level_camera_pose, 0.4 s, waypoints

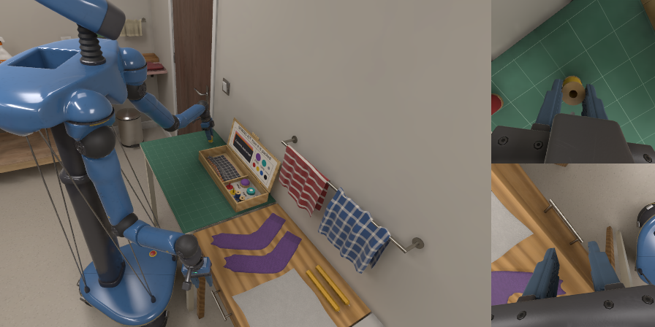R -53 1016 593, 26 97 1, -97 26 -3, 40. L -133 1059 1676, 25 97 -6, -25 0 -97, 29. Base. Camera 1108, 6 60 80, 99 -10 0
R487754398526597501403526497040 L467765669525597494475500403029 B500500500

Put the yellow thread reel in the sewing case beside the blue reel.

L469752659525597493475500403023
